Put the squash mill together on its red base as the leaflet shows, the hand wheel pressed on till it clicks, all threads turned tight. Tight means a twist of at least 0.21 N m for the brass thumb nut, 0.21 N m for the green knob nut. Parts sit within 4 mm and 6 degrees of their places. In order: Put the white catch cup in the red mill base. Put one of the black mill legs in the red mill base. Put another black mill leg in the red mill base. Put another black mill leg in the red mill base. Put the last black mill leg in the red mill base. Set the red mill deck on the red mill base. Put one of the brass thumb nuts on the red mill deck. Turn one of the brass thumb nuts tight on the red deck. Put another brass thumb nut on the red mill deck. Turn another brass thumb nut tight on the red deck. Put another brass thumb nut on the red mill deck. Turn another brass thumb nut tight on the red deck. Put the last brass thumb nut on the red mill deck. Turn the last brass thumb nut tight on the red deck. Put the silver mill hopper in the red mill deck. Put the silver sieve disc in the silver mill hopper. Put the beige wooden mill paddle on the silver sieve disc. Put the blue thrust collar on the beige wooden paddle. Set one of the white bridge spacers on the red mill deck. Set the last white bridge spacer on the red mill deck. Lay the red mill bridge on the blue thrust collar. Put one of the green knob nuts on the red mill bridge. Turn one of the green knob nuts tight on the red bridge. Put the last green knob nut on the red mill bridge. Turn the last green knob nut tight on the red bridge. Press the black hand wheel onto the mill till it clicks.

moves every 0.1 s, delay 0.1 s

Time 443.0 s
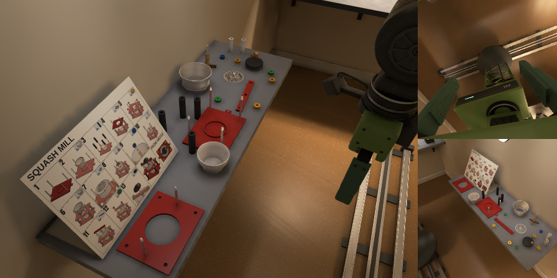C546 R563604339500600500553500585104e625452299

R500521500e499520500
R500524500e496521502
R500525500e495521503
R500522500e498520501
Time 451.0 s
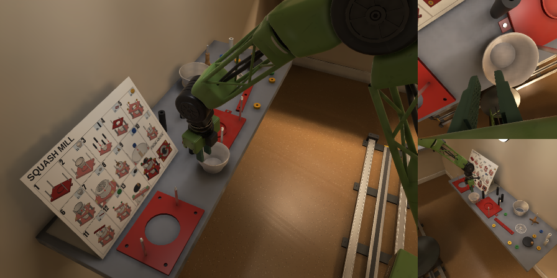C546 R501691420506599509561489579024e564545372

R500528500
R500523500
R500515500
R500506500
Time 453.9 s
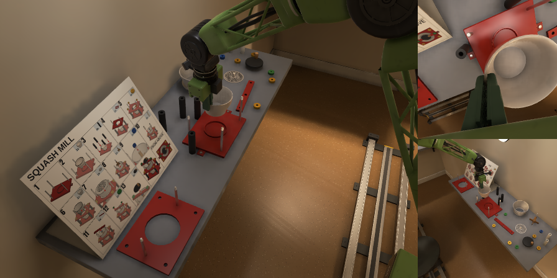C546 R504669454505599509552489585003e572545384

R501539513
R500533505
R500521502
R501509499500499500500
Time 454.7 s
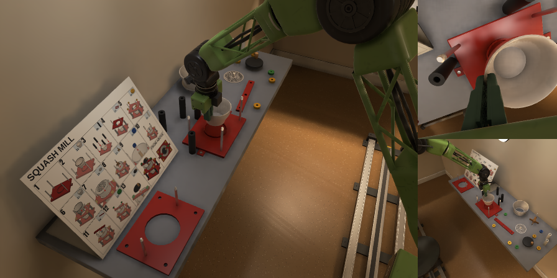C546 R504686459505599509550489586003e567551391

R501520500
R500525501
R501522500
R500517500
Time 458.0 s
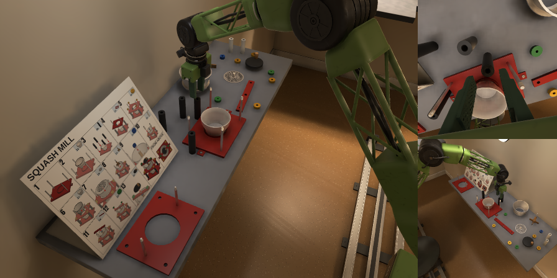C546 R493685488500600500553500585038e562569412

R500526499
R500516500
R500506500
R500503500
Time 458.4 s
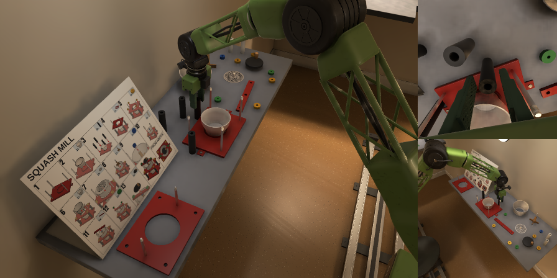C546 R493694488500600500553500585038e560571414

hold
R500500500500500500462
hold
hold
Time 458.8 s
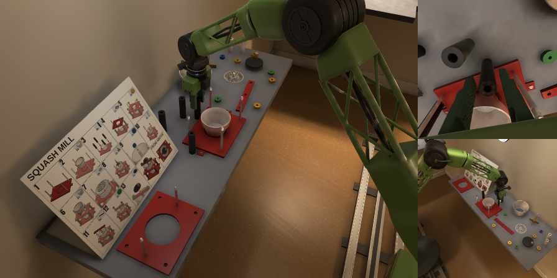C546 R493695488500600500553500585033e560572414

hold
hold
hold
hold
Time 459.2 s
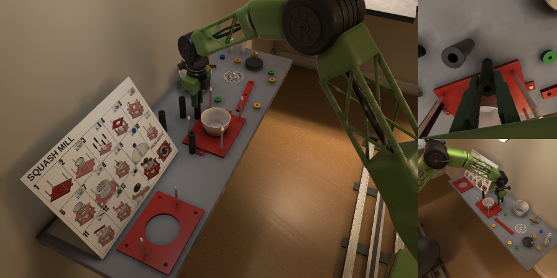C546 R493695488500600500553500585021e560572414

hold
R500489500
R500477500
R501463500
R501453501
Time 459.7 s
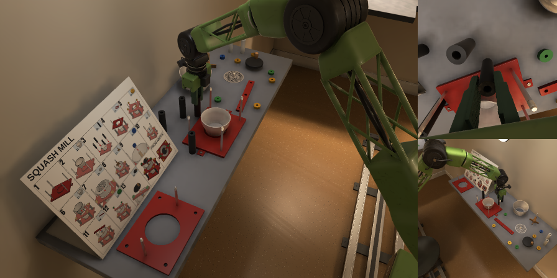C546 R494688488500600500553500585021e562568412

R503447501
R504447502
R506449504
R510454506500501500500
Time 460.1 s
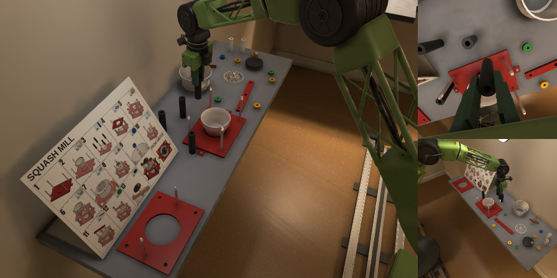C546 R495665488500600500553500585021e568561407

R516469509500502500500
R520485512500502500500
R519496513500502500500
R515500510500502500500
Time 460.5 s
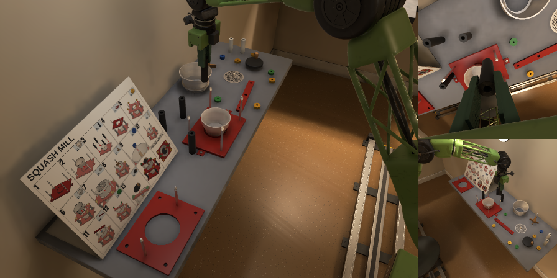C546 R502654493500600500555500584021e573558407

R508501505
R503501502
R500500500
hold
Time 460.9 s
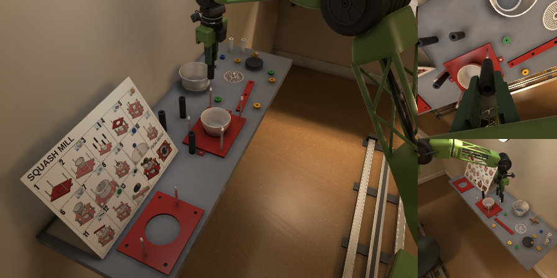C546 R505654495500600500556500583021e575558408

R500501499
R500510499
R500520500499500500500
R500524500
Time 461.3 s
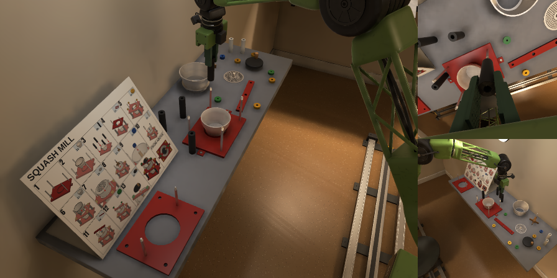C546 R505658494500600500556500583021e574559409

R501522500
R500517499
R500518500
R500523500
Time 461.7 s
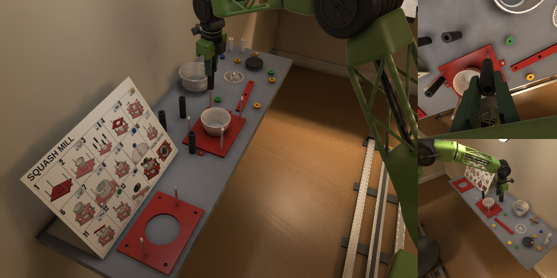C546 R505667494500600500556500583021e572561411

R500530500
R500533500
R500533500
R500533500
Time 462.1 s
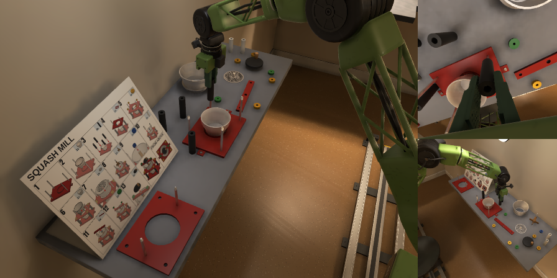C546 R505681494500600500556500583021e570565414

R500532500
R500522500
R500513500
R500506500
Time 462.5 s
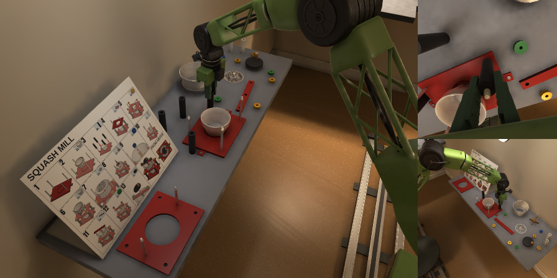C546 R505691494500600500556500583021e567569417

R500502500
hold
hold
R500501500500500500517
hold
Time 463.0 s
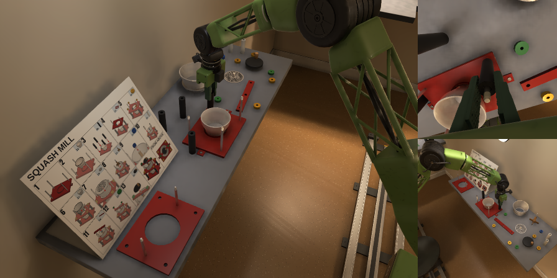C546 R505692494500600500556500583021e567569417

hold
hold
hold
hold
R500495500
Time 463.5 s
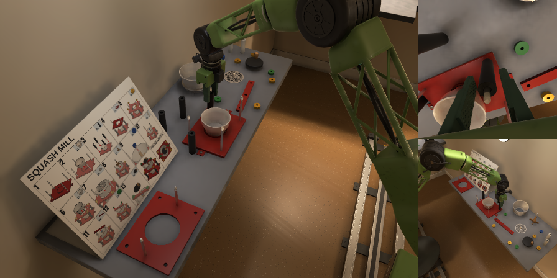C546 R505692494500600500556500583038e567569417

R500486500
R500476499
R500467499
R497467491500501500500
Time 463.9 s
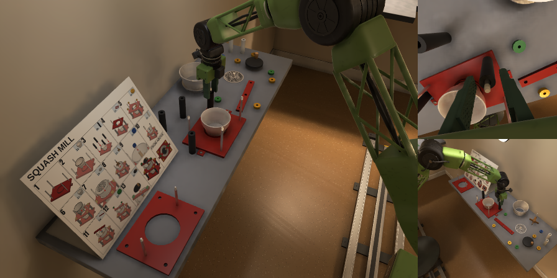C546 R505684494500600500556500583038e569565414

R494473479500502500500
R490484467500503500500
R488492458500504500500
R486498452500505499500
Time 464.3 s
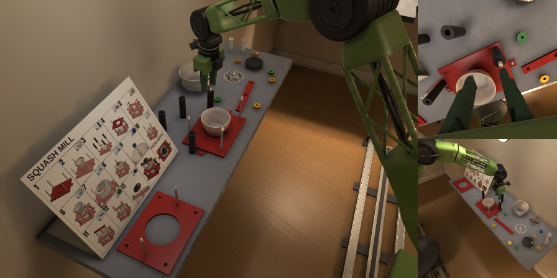C546 R502674484499600500559500581038e570558404

R485500452500505499500
R486500452499504500500
R486500452499504500500
R486503454500504500500
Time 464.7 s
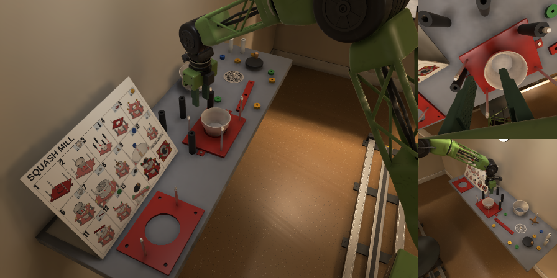C546 R496674462500600500564500577038e567552392

R487507457500504500500
R491509466500504500500
R494511479
R497510491
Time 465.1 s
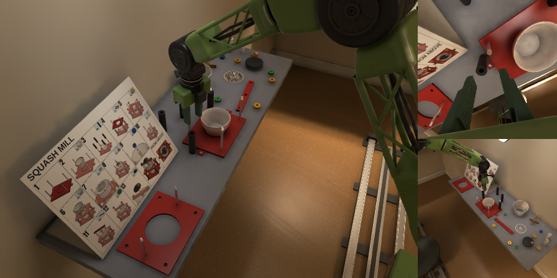C546 R491677446500600501569499573038e565550384

R499504497
hold
hold
R500510500
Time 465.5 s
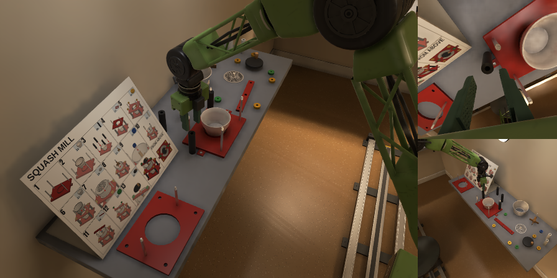C546 R490679444500600500569500573038e564550384

R500520500
R500529501499501501500
R500530500
R500525500500500500500
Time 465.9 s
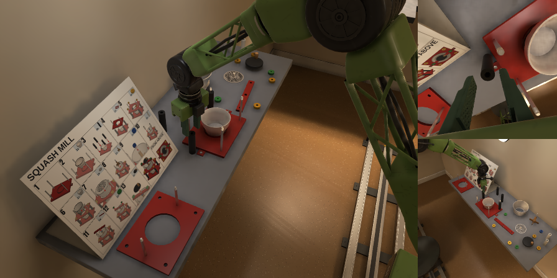C546 R490688444499600499569501572038e560554388

R500516500
R501506500
R500502500
hold
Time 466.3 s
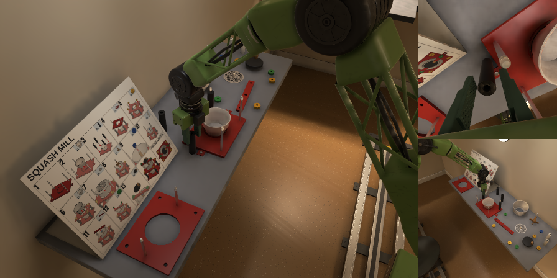C546 R490695444500600500569500572038e559556389

R500500500500500500462
hold
hold
hold
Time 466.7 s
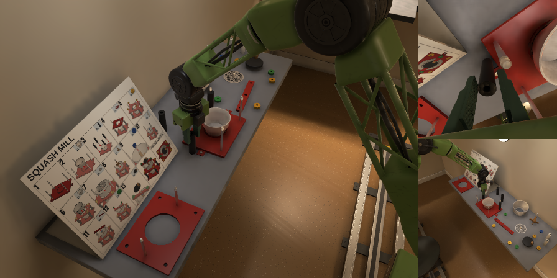C546 R490695444500600500569500572023e559556389

hold
hold
hold
hold
R499489500
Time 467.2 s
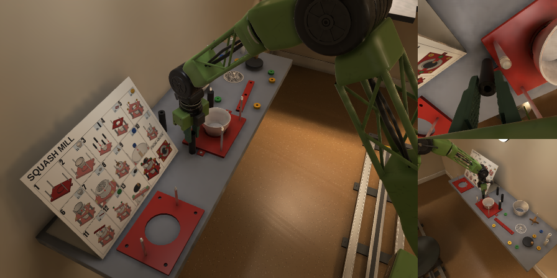C546 R490695444500600500569500572022e559556389

R499477500
R500463500
R500454501
R500448502
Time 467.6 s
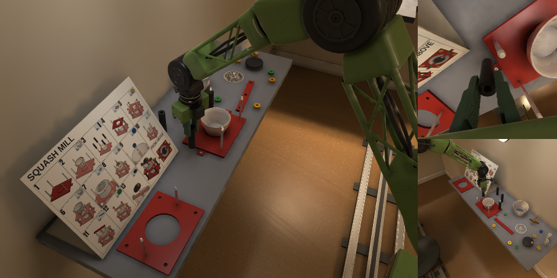C546 R490683444500600500569500572022e564550385

R500448504500499500500
R498450507
R497454510500499500500
R496469515500498500500
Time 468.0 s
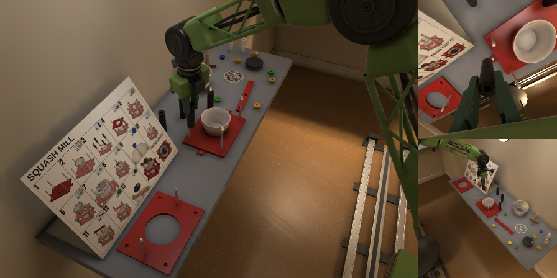C546 R490660447500600500568500573022e570545381

R495484520499498500500
R495495521499498500500
R496500518500498500500
R497502509
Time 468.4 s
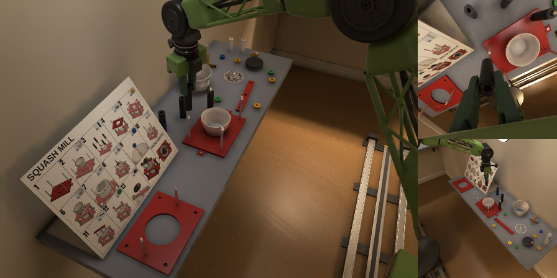C546 R488653455500600499566501575022e569548386

R498502503
hold
hold
R501510499
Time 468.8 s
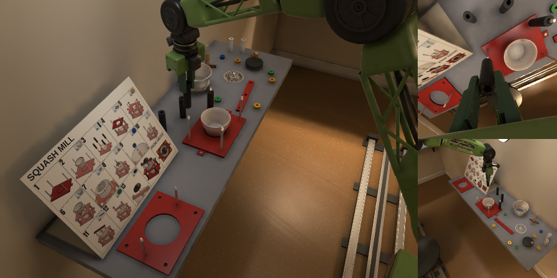C546 R487654456500600499566501575022e568548386

R502520498501500500500
R501524499
R500521499
R500519500
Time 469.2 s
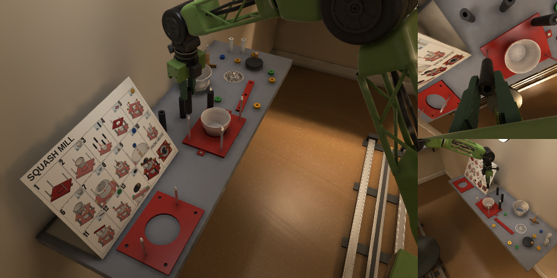C546 R488662456500600500566500575022e567550387

R500518500
R500523500
R500530500
R499533500
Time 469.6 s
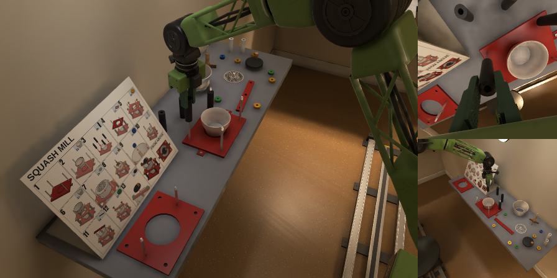C546 R488672456500600500566500575022e564553390

R500533500
R500533500
R500531500
R500523500
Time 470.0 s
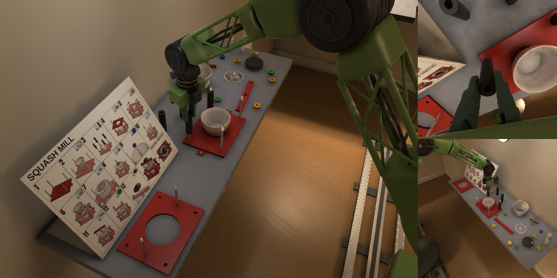C546 R488686456500600500566500575022e559558394

R500514500
hold
R500502500
hold
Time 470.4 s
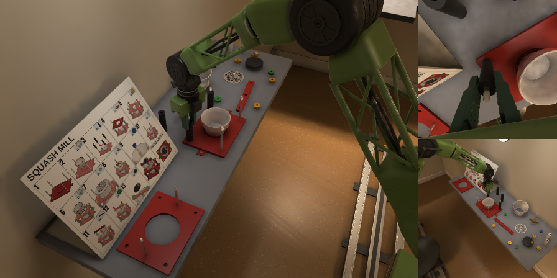C546 R488692456500600500566500575022e558560395

hold
R500501500500500499515
hold
hold
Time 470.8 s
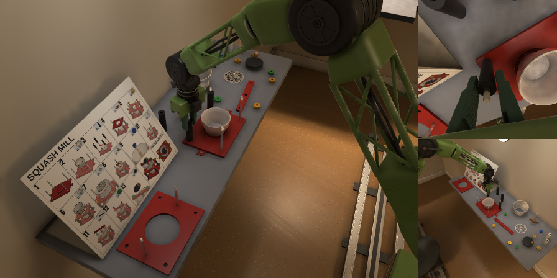C546 R488692456501600500566500575038e558560395

hold
R500494500
R500485500
R500474500
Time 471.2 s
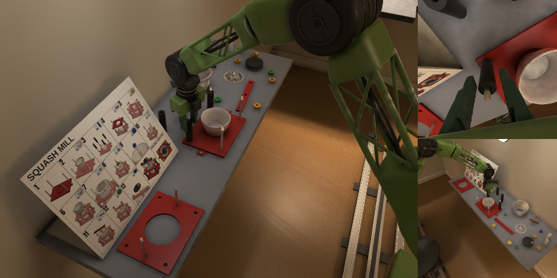C546 R488689456501600500566500575038e559559394

R499467502
R498468511
R494477525500501500500
R490487539500502500500
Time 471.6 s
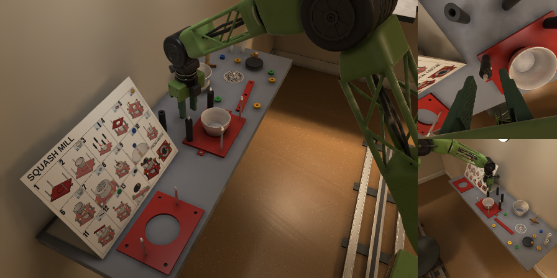C546 R486676461500600500566500575038e561557394

R489495547500502500500
R489501550500502501500
R489506548500502501500
R491509539
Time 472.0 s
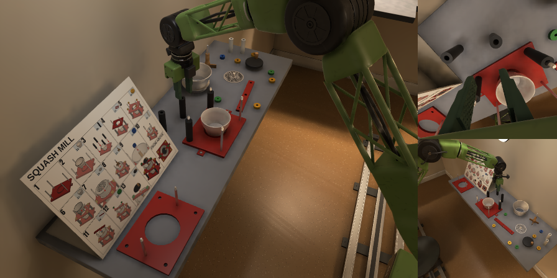C546 R482675482500600499568500573038e557568407

R493511524501501500500
R497509511
hold
hold
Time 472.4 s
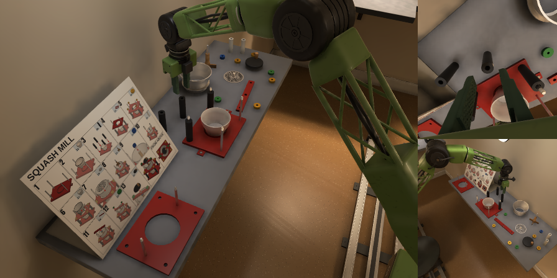C546 R480679489500600500569500572038e555573412

hold
hold
R500510500
R500520500
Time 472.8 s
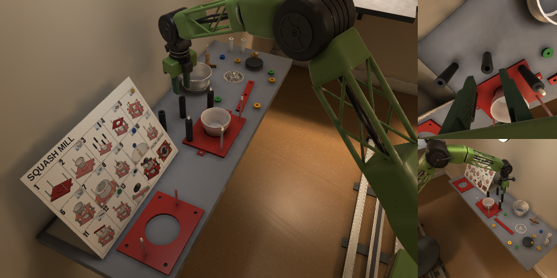C546 R480680489500600500569500572038e555574412

R500529500
R500530500
R500525500
R500517500
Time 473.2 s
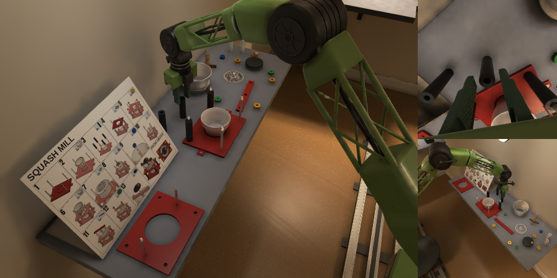C546 R480693489500600500569500572038e552578414

R500506500
R500502500
R500500500500500500462
hold
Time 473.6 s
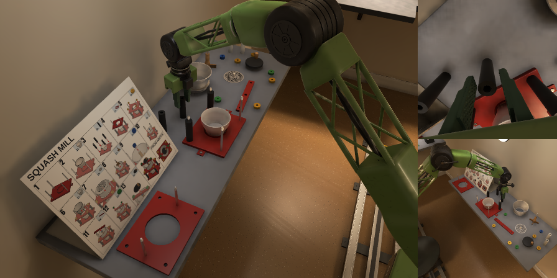C546 R480694489500600500569500572034e552579415

hold
hold
hold
hold
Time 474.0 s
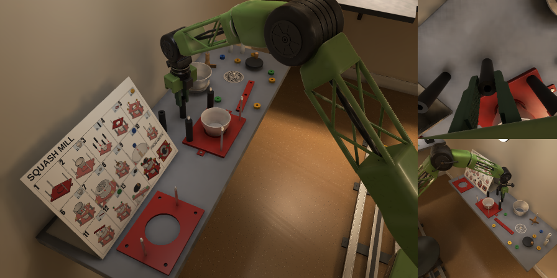C546 R480694489500600500569500572023e552579415

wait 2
R500490500
R502479499
R510467498
R518460498
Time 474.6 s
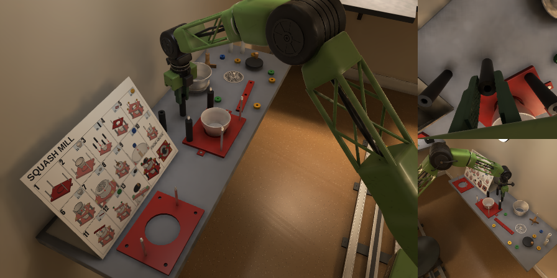C546 R481688488500600500569500572023e555574413

R526457497499501500500
R530459496
R534461496500501500500
R536462496
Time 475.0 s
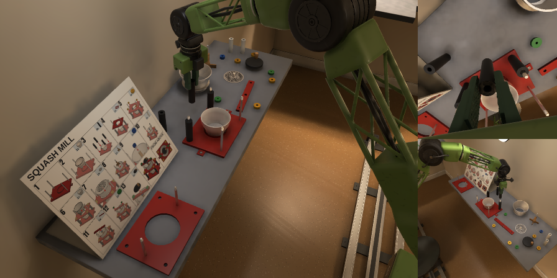C546 R492670487500600500570500572023e567562407

R537464496500501499500
R539468496500502499500
R544474495
R547480494500501500500
